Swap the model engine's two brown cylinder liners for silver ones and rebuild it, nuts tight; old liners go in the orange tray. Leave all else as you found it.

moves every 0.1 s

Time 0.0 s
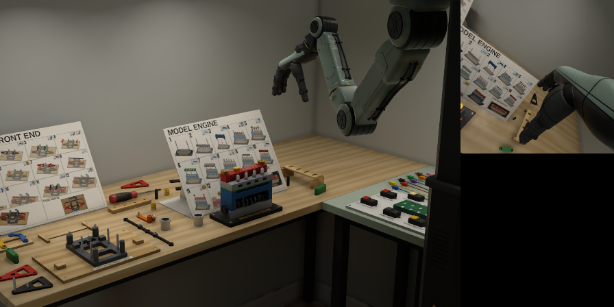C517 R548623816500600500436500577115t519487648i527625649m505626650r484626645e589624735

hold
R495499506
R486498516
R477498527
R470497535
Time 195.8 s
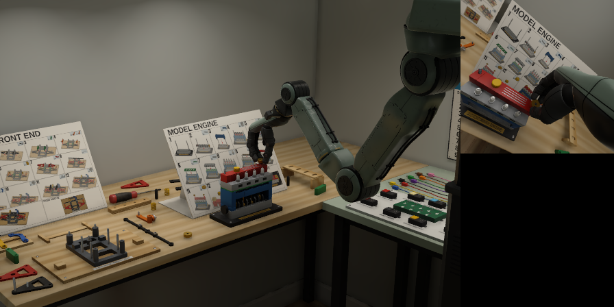C517 R522667777500600500440500580016t519539648i531574649m508576650r487551568e586662702

R500499499501508499500
hold
hold
R490499505500495500500t501508498i499495499m499493497
R480500509500491500500t500503499i500498499m500498499
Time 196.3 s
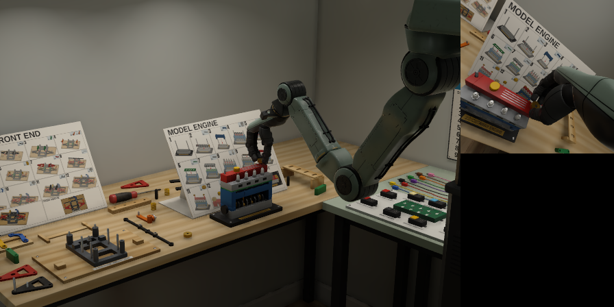C517 R520667778501600500439500579019t517532650i530570648m508571648r487551568e585661702

R479500510500493500500t501504499i501503501m500503501
R481501511t501508498i501505501m501506502
R488502514i500504501m500504501
R496501515t497507498i500503500m500503500
R504501512t497500499i500504500m500504500
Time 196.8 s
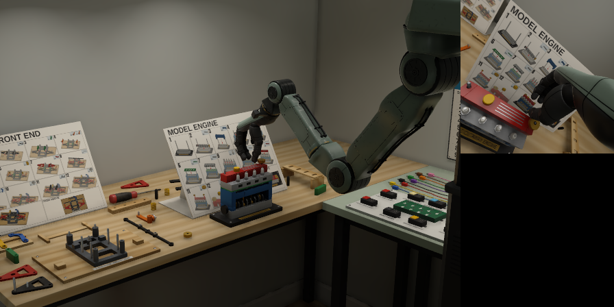C517 R514667784501600500436501577020t520537648i531576649m508578650r487551568e580657707

R508501509t498494500i500507500m500506500r500499503
R511501506t499491501r500498507
R514502502t498489501r500497508
R515502497t497487502r500499507
R515501492t496484503r500499505
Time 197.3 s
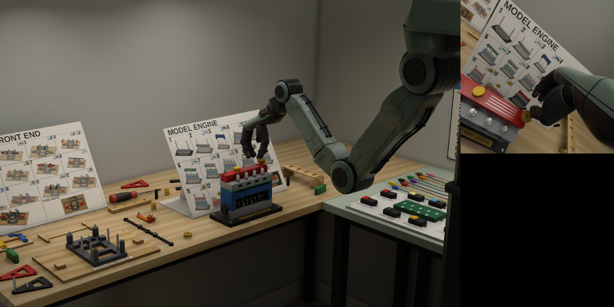C517 R519667786500600501436500577022t519541646i531582649m508583650r487549577e583658708

R510501487t497480504r500500503
R503501484t501479503r500500502
R495500486t504486502
R490499491t504497500
R488500496t502507500
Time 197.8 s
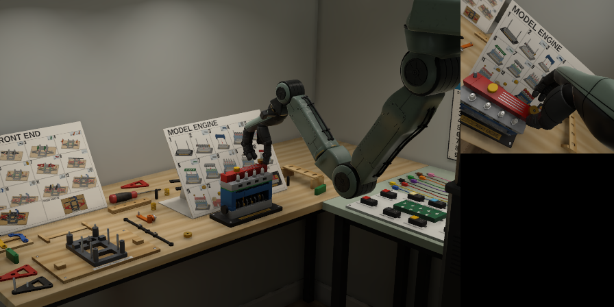C517 R519667780501600500436500577044t518519650i531582649m508583650r487548580e584660704

R487500500t501510499
R488500504t501511499
R489500508t501513499
R494501512t499514498
R501501514t497513498
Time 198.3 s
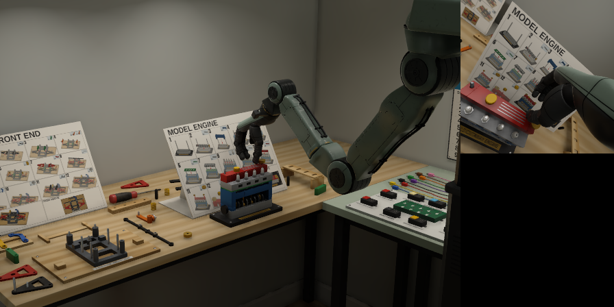C517 R513667783501600500436501577032t523531649i531582649m508583650r487549580e581657706

R508501513t496508498
R513501509t494503499
R515501503t494499500
R515501499t495495501
R513501494t496490502
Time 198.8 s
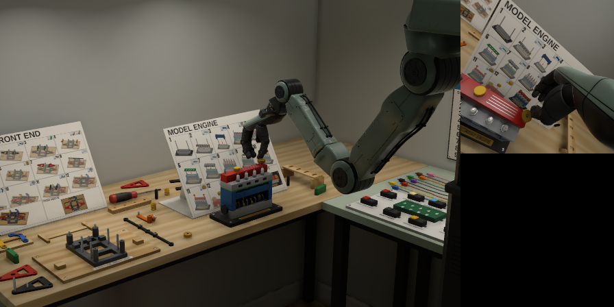C517 R519667786500600500436500577021t518542646i531582649m508583650r487549580e583658708

R510501490t498487503
R505500487t500484503
R498500486t503484503
R491500488t506488502
R487500492t508494501
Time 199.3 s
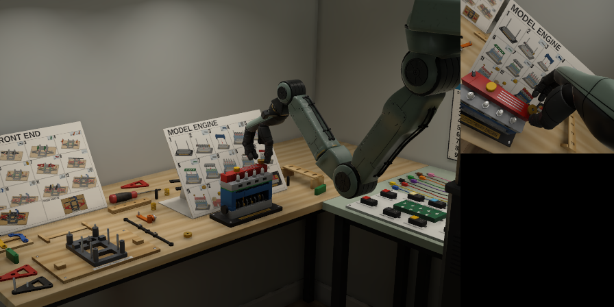C517 R520667781501600500436500577040t513523649i531582649m508583650r487549580e584660705

R485500498t508500501
R486500503t507505500
R489500508t504508499
R494501511t501509499
R500501512t499510499
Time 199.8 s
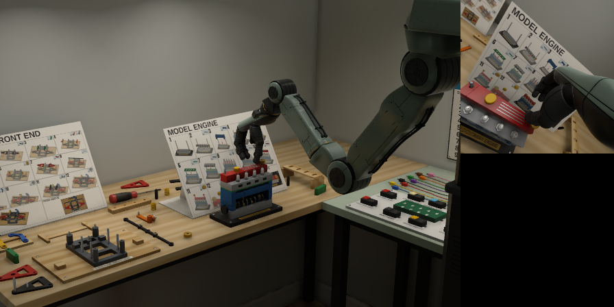C517 R513667783501600500436501577038t525526649i531582649m508583650r487549580e581657707

R506502512t497508499
R511501509t494506499
R515501506t491503499
R517501500t489498500
R516502495t489493501
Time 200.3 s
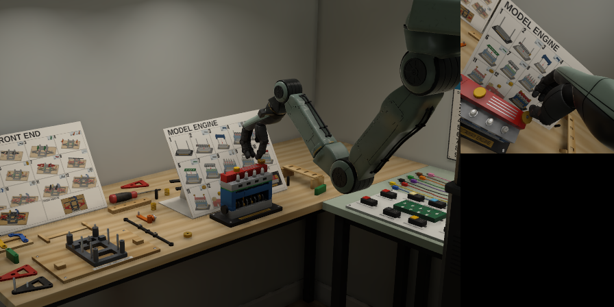C517 R519667786500600500436500577020t521543645i531582649m508583650r487549580e583657708

R512501490t491487503
R507500487t496483503
R499500486t501483503
R493500488t504488502
R488500492t507493502
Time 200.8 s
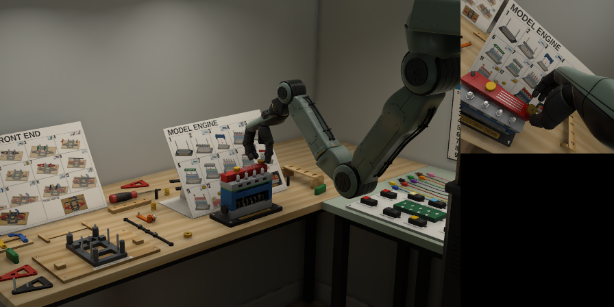C517 R520667781500600500436500577039t512524649i531582649m508583650r487549580e584660705

R485500497t507499501
R486500503t506504500
R488500506t506508499
R493501510t504512499
R498502513t501513499
